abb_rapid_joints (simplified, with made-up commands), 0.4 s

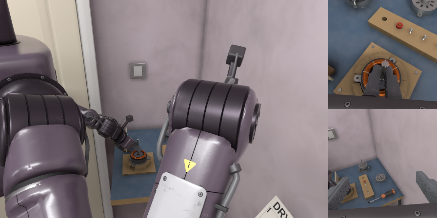R joints -14 55 55 139 -69 15 -92, 427 -246 504, 70 63 -33, 66 -75 -3, 110. L joints 15 61 -59 113 -1 -50 -103, 480 231 90, 66 1 -75, 1 -100 -1, 7. Torso joints 920. Base. Camera 48 -554 707, 54 73 -42, 81 -59 1
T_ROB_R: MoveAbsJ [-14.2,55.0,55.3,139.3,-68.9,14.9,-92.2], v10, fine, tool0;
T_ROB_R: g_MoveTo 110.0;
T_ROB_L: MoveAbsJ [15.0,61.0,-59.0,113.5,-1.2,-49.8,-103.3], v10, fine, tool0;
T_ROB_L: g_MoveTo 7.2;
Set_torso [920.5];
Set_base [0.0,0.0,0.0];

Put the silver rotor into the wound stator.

T_ROB_L: MoveAbsJ [15.0,60.4,-59.6,112.6,-0.2,-49.4,-104.0], v20, fine, tool0;
T_ROB_L: g_MoveTo 0.0;
Set_base [0.1,0.0,0.0];
